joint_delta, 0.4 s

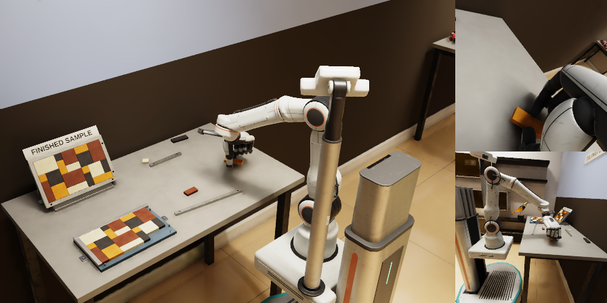R joints -11 -1 122 -66 64 81, 548 -44 864, 3 -5 -100, 49 -87 6, 9, tips 24 44 154, 25 85 156, 9 63 90, -14 59 80, -31 59 72. Torso joints 350. Base. Camera -754 1153 1982, 64 -57 -52, -66 -75 2

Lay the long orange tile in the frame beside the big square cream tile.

R398436523486552470491t501510496i502491495m500500500r500502499l501500500 B500500500
